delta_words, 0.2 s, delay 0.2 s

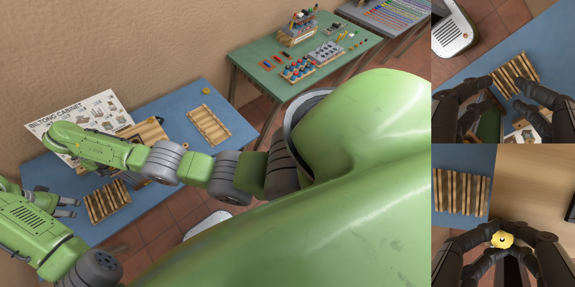R -422 660 241, -1 100 0, 70 0 72, 0, tips 19 -8 146, 18 3 144, -18 12 146, -18 1 143. L -509 618 75, 0 100 0, -100 0 0, 28, tips 18 22 147, 18 -22 147, -18 -22 147, -18 22 147. Base. Camera 1673, 0 88 48, 100 0 0

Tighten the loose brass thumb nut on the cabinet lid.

R away 1 ccw 6 tipright 1 open 21t500489501i500517503m500507501r500480504 L right 0 close 1t500500500i500500500m500500500r500501500 B500500500
